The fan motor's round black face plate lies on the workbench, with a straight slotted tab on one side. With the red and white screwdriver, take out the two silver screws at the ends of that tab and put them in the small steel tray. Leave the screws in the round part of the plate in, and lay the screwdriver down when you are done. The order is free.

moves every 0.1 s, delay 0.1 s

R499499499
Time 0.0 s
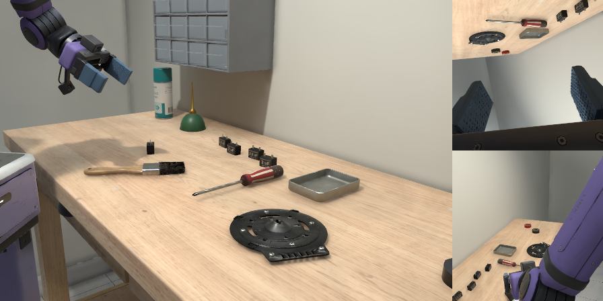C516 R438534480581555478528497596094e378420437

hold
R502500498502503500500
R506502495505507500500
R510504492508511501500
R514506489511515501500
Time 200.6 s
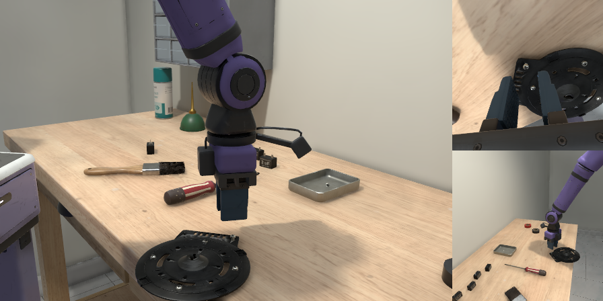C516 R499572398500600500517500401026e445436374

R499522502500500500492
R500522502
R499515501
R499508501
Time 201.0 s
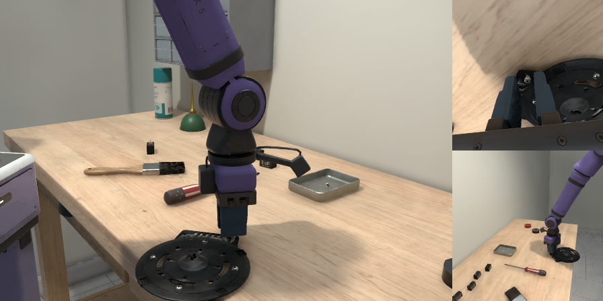C516 R500581398500600500517500401018e450441376

R499505500
R499502500
hold
hold
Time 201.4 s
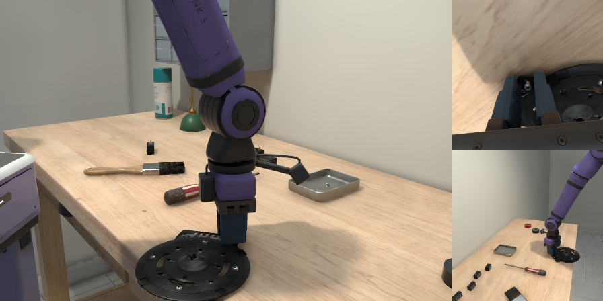C516 R499583398500600500517500401018e451442377

hold
R499499500500500500497
hold
R499499500500500500497
hold
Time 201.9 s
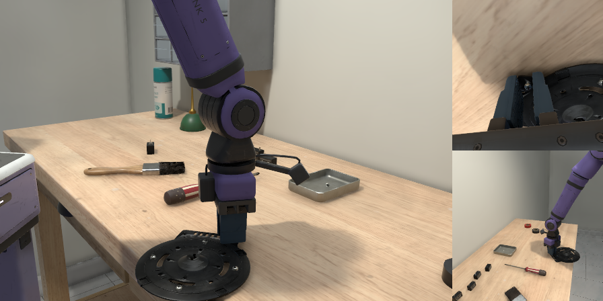C516 R499583398500600500517500401012e451442377

R499499500500500500497
hold
R500499500500500500497
hold
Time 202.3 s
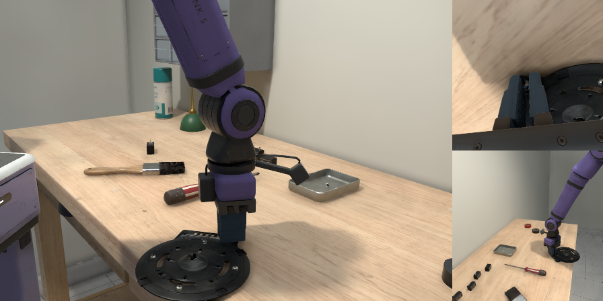C516 R499583398500600500517500401007e451442377

hold
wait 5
R499497501
R499495501
R499492500
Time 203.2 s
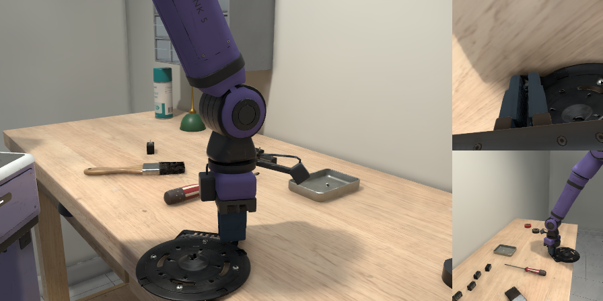C516 R500582399500600500517500401007e451442377

R499489499
R499480500
R499474501
R499480500
